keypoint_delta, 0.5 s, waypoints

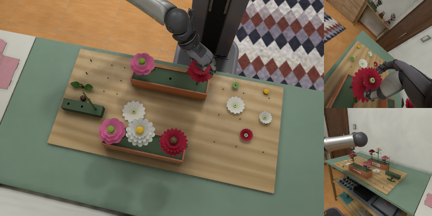R 120 858 444, 0 100 0, 82 0 -57, 58, tips 13 5 105, 19 75 106, 5 76 105, -9 35 51. Base. Camera 1859, -1 95 32, 100 1 0

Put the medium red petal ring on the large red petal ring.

R500502499512500491488500509t499502500i500498500m500499500r500500500 B500500500
